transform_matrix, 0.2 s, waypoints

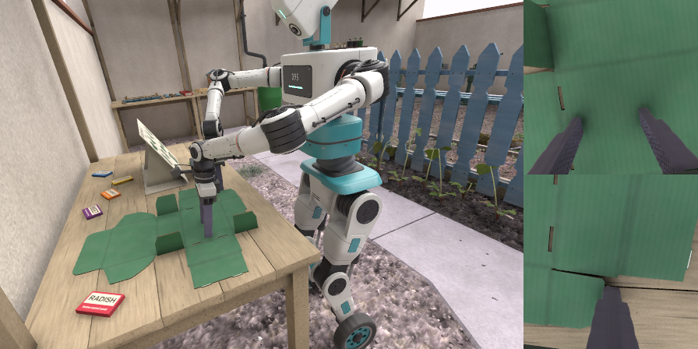R 421 -178 21, 0 -1 -100, -1 -100 1, 0. L 524 74 16, 13 0 -99, -1 -100 0, 74. Base. Camera 572 837 510, -29 -87 -40, -93 35 -8
right matrix: 1.000 -0.010 -0.002 0.421 -0.010 -1.000 -0.008 -0.178 -0.002 0.008 -1.000 0.021; gripper: 0.000
left matrix: 0.991 -0.011 0.132 0.524 -0.011 -1.000 0.001 0.074 0.132 -0.003 -0.991 0.016; gripper: 0.074
base: 0.000 0.000 0.000

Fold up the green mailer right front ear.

right matrix: 1.000 -0.010 -0.006 0.423 -0.010 -1.000 0.019 -0.165 -0.006 -0.019 -1.000 0.040
left matrix: 0.991 -0.010 0.135 0.523 -0.012 -1.000 0.013 0.075 0.135 -0.015 -0.991 -0.005; gripper: 0.076
